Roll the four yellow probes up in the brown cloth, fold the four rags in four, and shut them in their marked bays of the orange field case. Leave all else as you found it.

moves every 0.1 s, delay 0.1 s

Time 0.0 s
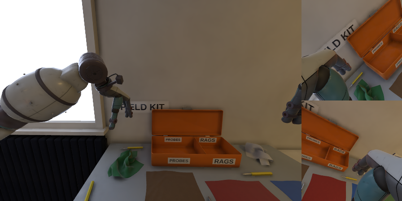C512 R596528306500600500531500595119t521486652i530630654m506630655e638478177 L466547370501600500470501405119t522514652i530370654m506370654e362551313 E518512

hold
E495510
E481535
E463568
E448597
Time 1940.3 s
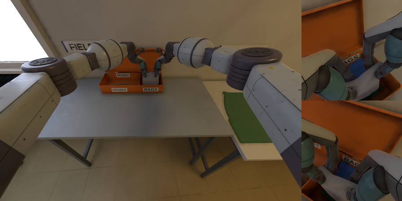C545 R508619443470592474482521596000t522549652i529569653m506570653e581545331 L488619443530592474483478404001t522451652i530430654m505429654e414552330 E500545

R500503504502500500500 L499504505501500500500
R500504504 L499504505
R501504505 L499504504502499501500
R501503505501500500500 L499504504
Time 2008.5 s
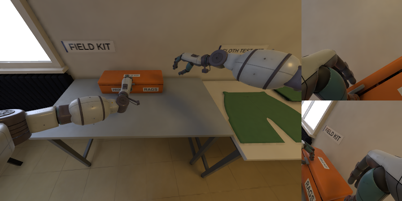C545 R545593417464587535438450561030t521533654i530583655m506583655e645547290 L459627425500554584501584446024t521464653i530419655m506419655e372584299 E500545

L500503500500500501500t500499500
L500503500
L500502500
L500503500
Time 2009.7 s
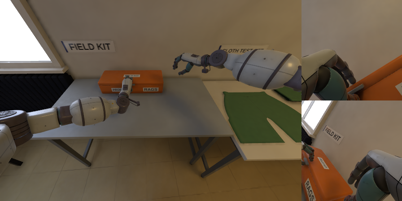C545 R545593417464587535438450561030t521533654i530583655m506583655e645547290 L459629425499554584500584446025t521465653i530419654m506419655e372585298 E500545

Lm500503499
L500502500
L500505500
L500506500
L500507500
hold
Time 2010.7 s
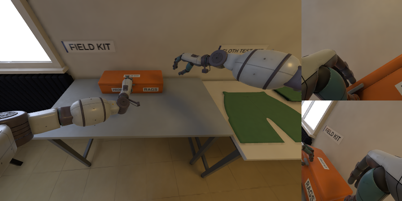C545 R545593417464586535438450560030t521533654i530583655m506583655e645547290 L459629425499553585500585447026t521465653i530418655m506417655e373586299 E500545

Li499505499
Lm500508498
hold
L500508501i500506499m500509498
Lm500509497
hold
Li500507498m501510497
Lm501510497
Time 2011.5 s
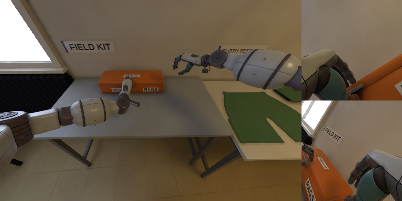C545 R545593417464586535438450560030t521533654i530583655m506583655e645547290 L459629425499553585500585447026t521465653i530419655m506417655e373586299 E500545

L500503501499500500500t500502500i500504498m501508497
L500505501498500499500
L500507501t500503501i500501499m500506497
L500506500t500503500i500500499m500504497
Lt500503500i500499499m500503497
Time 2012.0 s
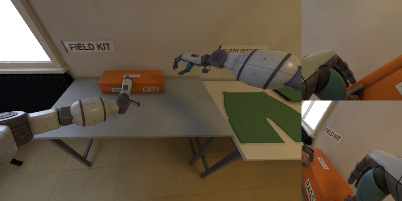C545 R545593417464586535438450560030t521533654i530583655m506583655e645547290 L459629425499553585500585447029t521467653i530418654m506417654e373586298 E500545

L500503501t500503500i500497500m500502498
Li500497500
Li500497500m500502499
Li500498501m500501500
L500501500499500500500
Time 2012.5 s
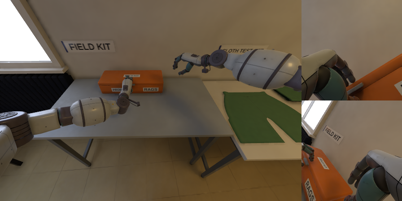C545 R545593417464586535438450561030t521533654i530583655m506583655e645547290 L459630425499554584500584446035t521470653i530414654m506415653e373586298 E500545

Lm499500500
hold
R500501499t500499500i500501500m500501500 L500501499t501502500i500499500m500499500
R500501496500501500500 L500501496m500499501
R500501493501502501500t500498500i500502500m500502500 L499500492t500503500i500498500m500497501
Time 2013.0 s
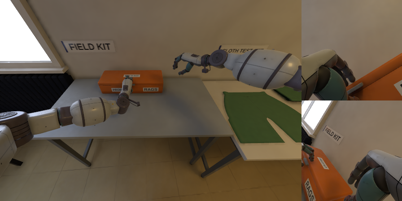C545 R545593416464586535438450561030t521533654i530583655m506583655e645547290 L459630424499554584500584446037t521471653i530413655m505414653e372586298 E500545

R501501489502503501500t500497500i500503500m500503500 L499499487i500498500m500496501
R502502486502503501500t500498500i500502500m500502500 L500499482t500502500i500498500e491497493
R501501483502504502500t500495500i500504500m500504500 L500498479t500505500i500495500m500495500e490496493
R500502481501504502500t501499500i500501500m500501500 L499496479t500501500i500499500m500499500
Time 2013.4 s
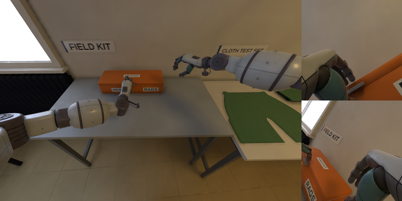C545 R545593413465585538441448562035t521530654i530586655m506586655e648543287 L459630420499555584500584445043t521474653i530410655m505410655e370586296 E500545

R498503482501503502500t501496500i500503500m500503500e508494489 L498497481499500500500t500503500i500497500m500497500
R499502485501502501500t500494500i500506500m500506500 L498496484t500506500i500495500m500495500
R502506487501503501500t500500499i500499500m500499500 L499496486498500500500t501500500i500501500m501500500
R502502486502504502500t500499500i500501500m500501500e510531482 L499493484t500502500i500499500m500499500
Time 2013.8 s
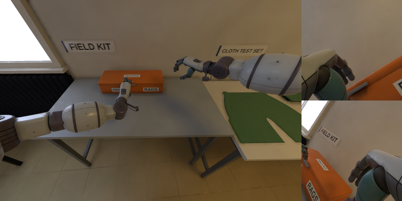C545 R545594406465584542446445564044t521526654i530590655m506591655e652540282 L459628412499555583501583445052t521478653i530406655m505406655e366585293 E500545

R502503482502504502500e510532480 L497491481499500500500t500499500
R501502479502505502500t500495500i500505500m500505500e509531479 L495490477498500500500t500504500i500495500m500496500
R501504478502505502500t500500499i500501500m500500499e508533478 L494490476t500500499i500499500m500500499
R501502479503505502500t500498500i500502500m500502500 L496488477498501500500t500503500i500498500m500498500
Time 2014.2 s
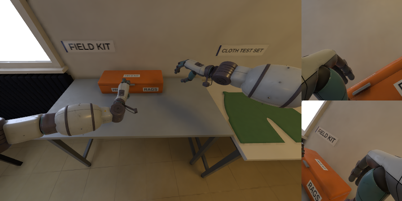C545 R546595399466582546451442566047t521524653i530592655m506592655e655553274 L457625404499557582501582443055t521479653i530404655m506404655e361583288 E500545

R502505479502505502500m500501500 L496491478t500501500i500500499m500499500
R501506480502505502500t500496501i500504500m500504501 L495490478498500500500t500504500i500496500m500496500e487490489
R500505480503506501500t500499500i500501500m500501500 L494489478498500500500t500501500i500499500m500499500e487488489
R499506480503506501500t500497500i500503500m500503500 L494487478497501500500t500503500i500497500m500497500e486487487
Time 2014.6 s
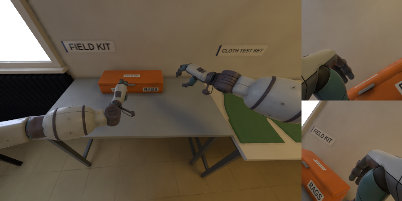C545 R547596391467579551458439567052t521522653i530594655m506594655e658564265 L455620394500559581500581441059t521482653i530402654m506402654e356579283 E500545

R499507479502506501500t500500499i500499500m500500499 L494488478496502500500t500501500i499500500m500499500e485488486
R499506480502506501500t500497500i500503500m500503500 L493487479497502500500t500504500i500496500m500496500e485487485
R499507480502506500500t500499500i500501500m500501500 L494489478497502500500t500501500i500499500m501500500e486488485
R499505481503506500500t500496500i500504499m500504500 L494487479497502500500t500503500i500497500m500497500
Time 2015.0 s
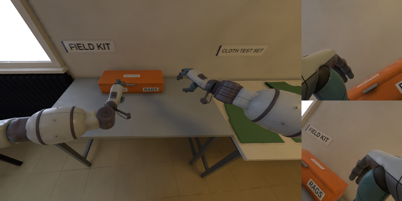C545 R547598383470577557465436568055t521520653i530596655m506596654e659572258 L453615385501563578499578438064t521484653i529400655m506399654e350574278 E500545

R499508480502506501500t500499500i500501500m500501500 L493489478496502500500t500501500i501500500m500499500
R499506480502506501500t500497500i500503500m500503500 L493487479496502500500t500504500i500496500m500496500
R499506480502506501500t500499500i500501500m500500501 L493487479496502500500t501500500i500499500m500499500
R499506480502506500500t500496500i500503500m500503500 L494488479497502500500t500503500i500497500m500497500
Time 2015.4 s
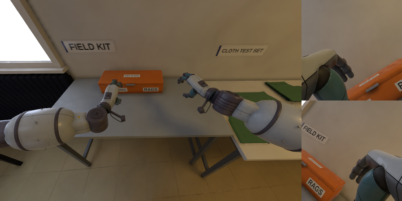C545 R547600375474574562472433569061t521517653i530599655m506599654e660578252 L450610376504566575497575434069t521487653i530397655m506397654e344569271 E500545

R499507480502506500500t500499500i500501500m500500499e501507489 L494488479497502500500t500501500i500499500m499500500e488485484
R499506482502505501500t500497500i500503500m500503500e501506490 L494489480497502500500t500504500i500497500m500497500
R499505484502505501500t501500500i500501500m500501500e500506492 L494489483497501501500t500501500i499500500m500499500
R499504488502504500500t501496500i500503500m500504500 L496493487497501500500t500503500i500497500m500497500
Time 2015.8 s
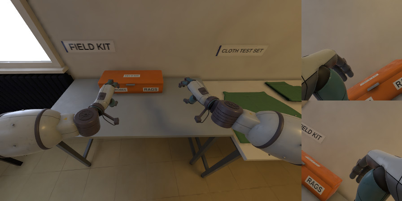C545 R547602368479572566478431569066t521515653i530601655m506601654e660581247 L448605368506569572495572431074t521489653i530395655m505395654e339564264 E500545

R499502492t500493500i500506500m500506500 L497494492t500506500i500494500m500494500
R500502496500501500500t500490500i500509500m500509500 L499498496t500509500i500491500m500491500
Rt500490500i500511500m500511500 Lt500511500i500490500m500489500
Rt500489500i500511500m500511500 L500500500t500511500i500489500m500489500
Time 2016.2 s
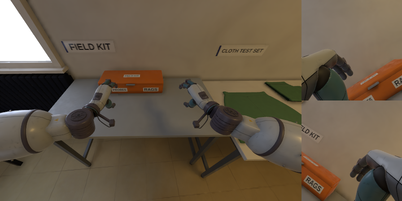C545 R547603364481571568481429568080t521508653i530608655m506608654e660582245 L446603364506571570495571429087t521495653i530388655m506388654e337561261 E500545

Rt500489500i500510500m500511500 Lt500511500i500489500m500489500
Rt500489500i500510500m500510500 Lt500510499i500491499m500490500
Rt500490499i500509499m500510500 Lt501507499i500494499m500493500
Rt500493499i500507499m500508500 Lm500496500
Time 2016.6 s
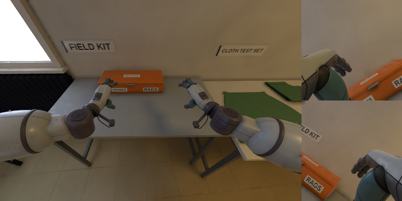C545 R547603364481571568481429568109t521493653i530623655m505622655e660583245 L446603363506571570495571429116t521510653i530374654m505374655e337561260 E500545

hold
hold
hold
hold
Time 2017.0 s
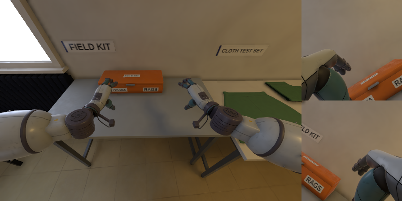C545 R547603364481571568481429568119t521486652i530630653m505630655e660582245 L446603363506571570495571429119t522514652i530370654m505370655e337561260 E500545

hold
hold
hold
hold
